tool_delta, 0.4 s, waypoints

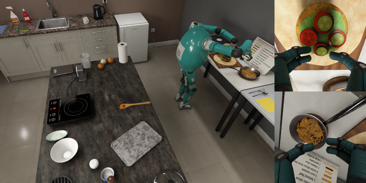R 1214 1100 1662, 21 98 -3, -72 17 67, 26, tips 0 -22 129, 12 21 131, -12 21 131. L 1156 1219 1903, 2 100 1, 100 -2 8, 40, tips 0 29 130, 12 -28 131, -12 -28 130. Base. Camera 2151, 0 69 72, 100 0 0

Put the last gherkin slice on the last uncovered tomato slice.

R500500500500500500501t500500500i500500499m500500500 L579487475500500491501t500501500i500500500m500500500 B500500500
